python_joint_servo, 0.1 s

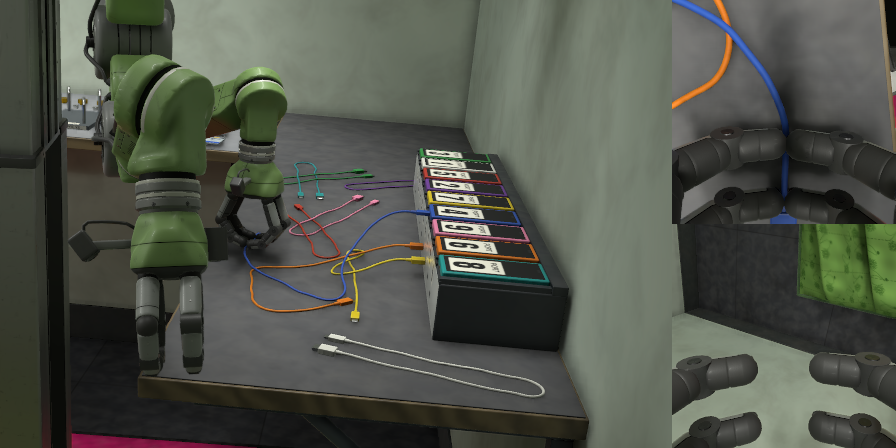R joints 80 -22 63 75 144 112 -28, 160 -661 130, 7 -40 -91, 1 91 -40, 26, tips 18 -21 130, 18 21 130, -18 21 130, -18 -21 131. L joints -47 -20 15 117 123 145 145, 255 1 17, 0 -2 -100, -91 41 0, 0, tips 18 8 131, 18 -7 131, -18 -7 131, -18 8 131. Torso joints 745. Base. Camera 190 -1385 523, 14 94 -31, 99 -12 8
right.servo_j([1.404, -0.378, 1.103, 1.307, 2.505, 1.963, -0.483])
right.gripper.move(0.026)
right.move_thumb(0.018, -0.021, 0.130)
right.move_index(0.018, 0.021, 0.130)
right.move_middle(-0.018, 0.021, 0.130)
right.move_ring(-0.018, -0.021, 0.131)
left.servo_j([-0.827, -0.353, 0.266, 2.044, 2.143, 2.539, 2.531])
left.gripper.move(0.000)
left.move_thumb(0.018, 0.008, 0.131)
left.move_index(0.018, -0.007, 0.131)
left.move_middle(-0.018, -0.007, 0.131)
left.move_ring(-0.018, 0.008, 0.131)
torso.move(0.745)
base.move(0.000, 0.000, 0.000)

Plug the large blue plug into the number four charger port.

right.move_thumb(0.018, -0.021, 0.131)
left.servo_j([-0.828, -0.360, 0.292, 2.044, 2.107, 2.583, 2.497])
left.move_thumb(0.018, 0.004, 0.129)
left.move_index(0.018, 0.000, 0.127)
left.move_middle(-0.018, -0.002, 0.128)
left.move_ring(-0.018, 0.003, 0.128)
